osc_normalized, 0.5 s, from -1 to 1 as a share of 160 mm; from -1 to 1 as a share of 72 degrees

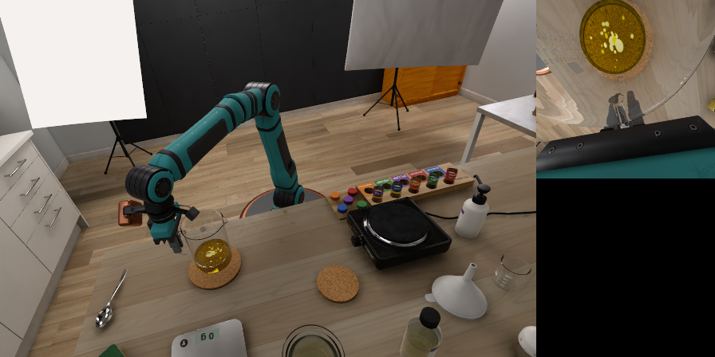R 555 -485 1003, 0 -1 -100, 97 -25 0, 9. Base. Camera 1167 -327 1603, -79 17 -59, 28 95 -12

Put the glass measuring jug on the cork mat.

[0.024, -0.012, -0.115, 0.003, 0.001, 0.000, 1.00, 0.000, 0.000, 0.000]
